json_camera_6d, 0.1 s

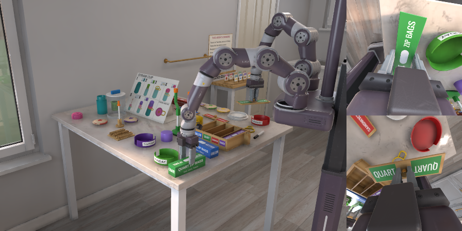R 494 -102 1860, -1 95 32, 97 -7 25, 17. L 64 198 1374, 0 95 32, -64 -25 73, 49. Base. Camera 1555, 0 -95 -32
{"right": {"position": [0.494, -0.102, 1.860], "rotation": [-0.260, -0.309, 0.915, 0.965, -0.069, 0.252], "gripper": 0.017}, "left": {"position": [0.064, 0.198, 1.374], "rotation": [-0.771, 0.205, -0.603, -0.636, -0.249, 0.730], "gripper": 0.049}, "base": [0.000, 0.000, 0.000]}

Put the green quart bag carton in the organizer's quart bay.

{"right": {"position": [0.494, -0.103, 1.859], "rotation": [-0.260, -0.309, 0.915, 0.965, -0.069, 0.252], "gripper": 0.011}, "left": {"position": [0.065, 0.182, 1.370], "rotation": [-0.772, 0.204, -0.602, -0.636, -0.250, 0.730], "gripper": 0.046}, "base": [0.000, 0.000, 0.000]}
